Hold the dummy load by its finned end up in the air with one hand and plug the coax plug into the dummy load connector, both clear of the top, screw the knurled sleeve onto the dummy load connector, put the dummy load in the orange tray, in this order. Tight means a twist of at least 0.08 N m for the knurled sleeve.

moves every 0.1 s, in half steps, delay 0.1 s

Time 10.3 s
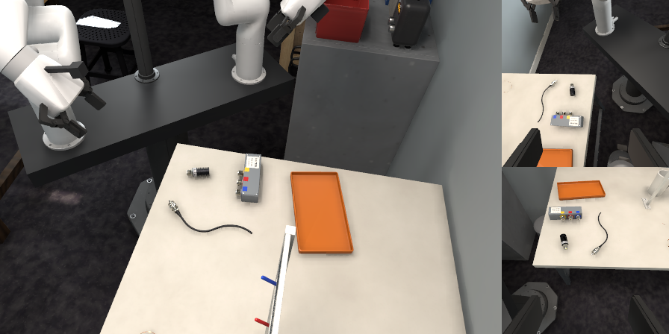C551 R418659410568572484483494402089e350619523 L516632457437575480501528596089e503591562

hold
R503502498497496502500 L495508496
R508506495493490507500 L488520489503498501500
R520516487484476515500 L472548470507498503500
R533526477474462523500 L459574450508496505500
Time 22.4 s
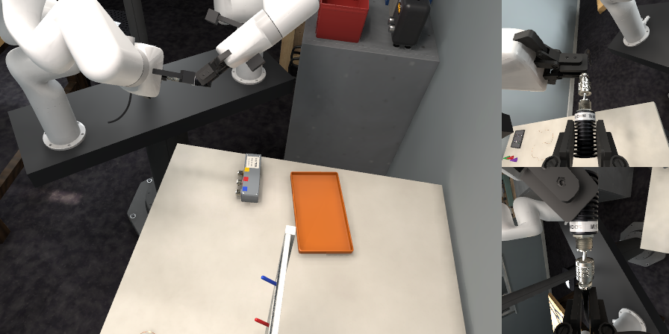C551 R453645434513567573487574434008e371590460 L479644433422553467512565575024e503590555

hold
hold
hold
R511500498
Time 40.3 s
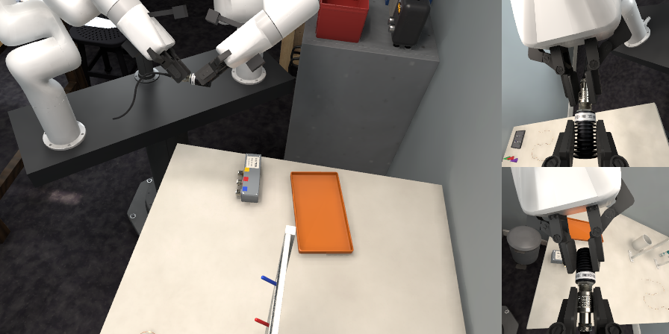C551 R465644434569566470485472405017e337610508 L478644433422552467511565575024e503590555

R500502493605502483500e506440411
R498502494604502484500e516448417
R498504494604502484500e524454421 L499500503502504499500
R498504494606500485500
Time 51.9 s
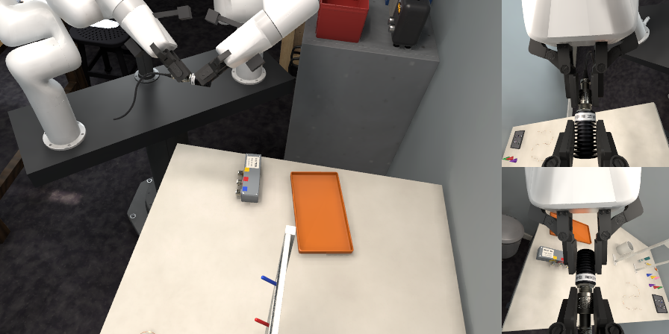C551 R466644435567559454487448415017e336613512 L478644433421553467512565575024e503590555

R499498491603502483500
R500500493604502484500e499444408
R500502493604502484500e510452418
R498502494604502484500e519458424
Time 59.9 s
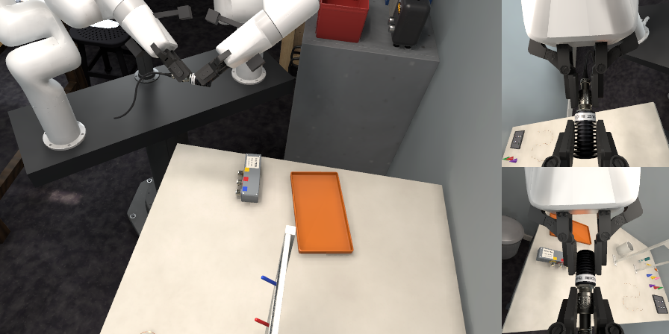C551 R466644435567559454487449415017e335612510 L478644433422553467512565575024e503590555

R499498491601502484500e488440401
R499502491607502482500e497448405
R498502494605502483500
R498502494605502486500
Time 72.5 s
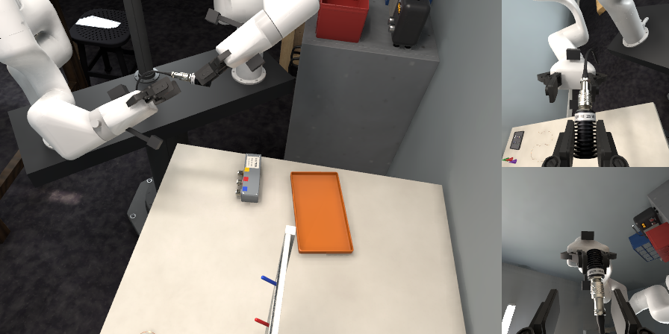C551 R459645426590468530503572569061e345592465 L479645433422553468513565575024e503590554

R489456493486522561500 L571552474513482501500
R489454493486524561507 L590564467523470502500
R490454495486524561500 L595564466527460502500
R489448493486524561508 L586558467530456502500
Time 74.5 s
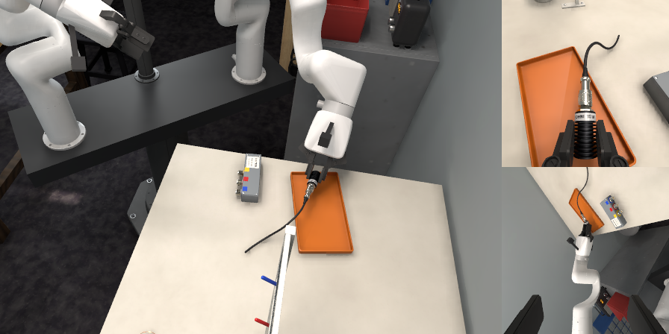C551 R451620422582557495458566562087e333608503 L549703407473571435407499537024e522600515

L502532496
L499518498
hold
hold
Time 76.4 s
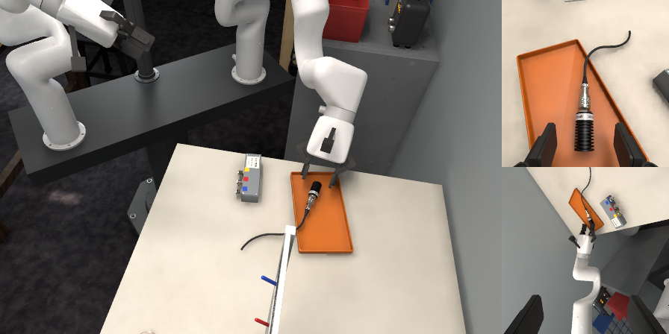C551 R451621422582557495458566562087e333608503 L551699408474570434407500537071e520598519

L516416540500500500515
L518424543
L515430538500502500506
L511450529
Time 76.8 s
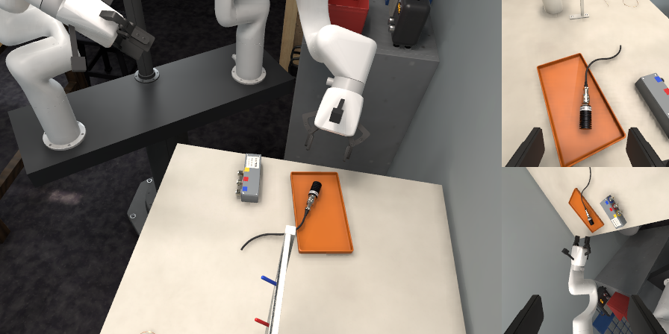C551 R451620422582557495458566562087e333608503 L554684416474570434407500537089e516593530

L508468516
L502488506
hold
hold
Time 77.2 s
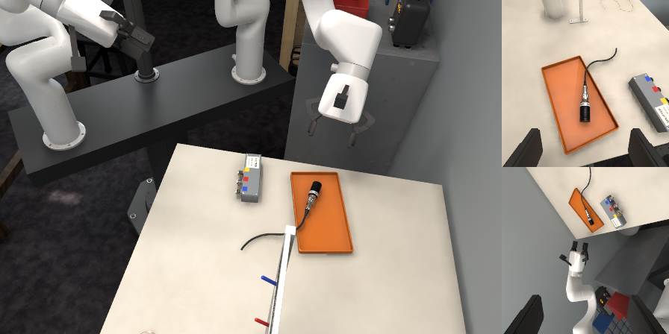C551 R451621422582557495458566562087e333608503 L555679418474571434407500537089e515592534

hold
hold
hold
hold
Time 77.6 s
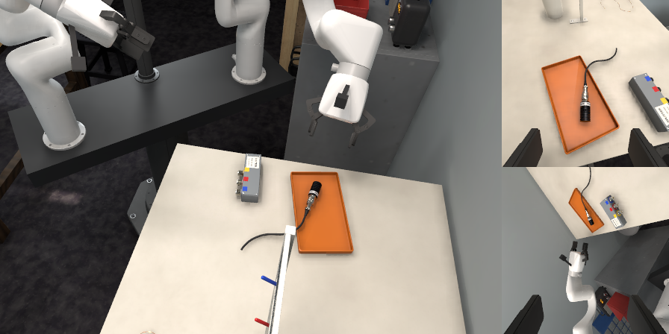C551 R451621422582557495458566562087e333608503 L555679418473571434407500538089e515592534

hold
hold
hold
hold
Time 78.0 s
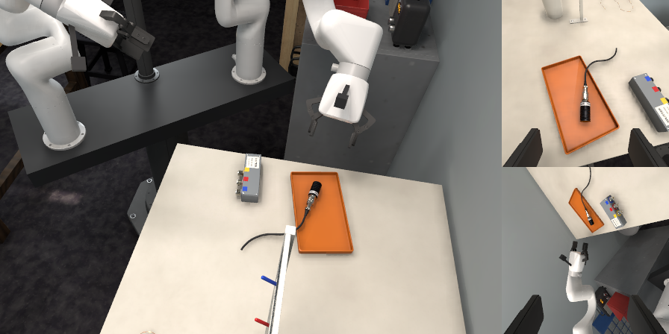C551 R451621422582557495458566562087e333608503 L555679418473570434407500538089e515592533

done
